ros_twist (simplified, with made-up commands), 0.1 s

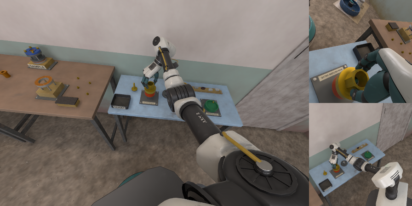R 597 -325 131, 0 0 -100, -4 100 0, 39, tips 14 20 124, 24 73 126, 7 73 126, -10 43 56, -22 42 51. Base. Head -30 45. Camera 138 -45 655, 49 -35 -80, -49 -87 8

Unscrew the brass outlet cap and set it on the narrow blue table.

twist: {linear: {x: 0.004, y: 0.002, z: -0.001}, angular: {x: 0.01, y: 0.04, z: -0.31}}
gripper: {position: 0.043}
thumb: {thumb_x: 0.004, thumb_y: -0.026, thumb_z: 0.002}
index: {index_x: 0.003, index_y: 0.025, index_z: 0.003}
middle: {middle_x: 0.001, middle_y: 0.024, middle_z: 0.004}
ring: {ring_x: 0.000, ring_y: 0.000, ring_z: 0.000}
little: {little_x: 0.000, little_y: 0.000, little_z: 0.000}
cmd_vel: {linear: {x: 0.000, y: 0.000}, angular: {z: 0.00}}
head: {pan: 0.00, tilt: 0.00}
